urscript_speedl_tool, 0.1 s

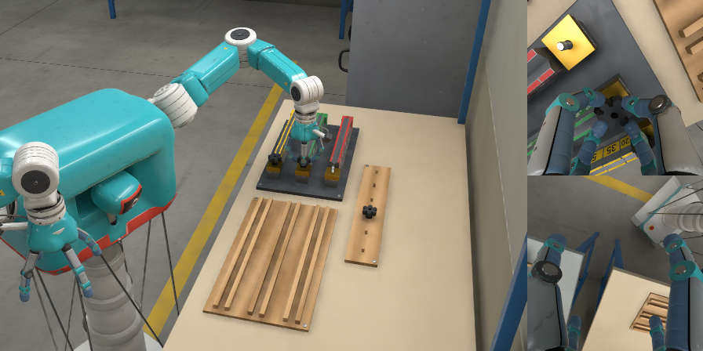R -353 727 769, 0 100 0, 64 1 77, 126, tips 0 -73 123, 72 0 123, 0 72 123, -72 0 123. L 111 925 1443, 0 100 0, -8 0 -100, 25, tips 0 18 122, 24 0 122, 0 -20 122, -24 0 123. Base. Camera 1871, 0 56 83, 100 0 0

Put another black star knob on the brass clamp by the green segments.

speedl(in_tool([0.000, 0.000, 0.000, 0.00, 0.00, 0.00]), a=5) # right
rq_move(0) # right
set_thumb([0.000, 0.000, 0.000]) # right
set_index([0.000, 0.000, 0.000]) # right
set_middle([0.000, 0.000, 0.000]) # right
set_ring([0.000, 0.000, 0.000]) # right
speedl(in_tool([0.005, -0.002, 0.002, 0.02, 0.00, 1.96]), a=5) # left
rq_move(234) # left
set_thumb([0.000, 0.000, 0.000]) # left
set_index([0.000, 0.000, 0.000]) # left
set_middle([0.000, 0.000, 0.000]) # left
set_ring([0.000, 0.000, 0.000]) # left
set_base([0.000, 0.000, 0.00])
